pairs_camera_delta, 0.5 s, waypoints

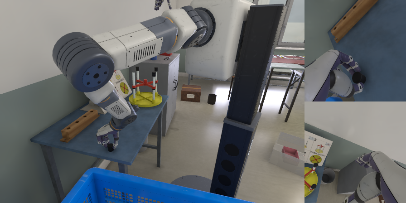R 71 -621 1149, -1 91 41, -78 -26 57, 96, tips 15 -12 123, 21 106 124, 4 106 125, -13 107 122, -28 104 102. L -190 198 790, -1 92 40, 89 19 -41, 24, tips 15 -27 125, 24 -66 126, 6 -66 126, -10 -40 66, -21 -39 59. Base. Camera 1273, 1 -91 -41

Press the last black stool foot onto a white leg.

R: position x=+0 y=+0 z=+0 | L: position x=+1 y=+1 z=+0 rotation rx=-0.1 ry=+0.0 rz=+0.0 grip=-18 thumb thumb_x=+3 thumb_y=-29 thumb_z=-11 index index_x=-2 index_y=+13 index_z=-4 middle middle_x=+0 middle_y=+14 middle_z=-6 ring ring_x=+0 ring_y=+0 ring_z=-4 little little_x=+1 little_y=+0 little_z=-4 | base forward=+0 left=+0 turn_left=+0.0
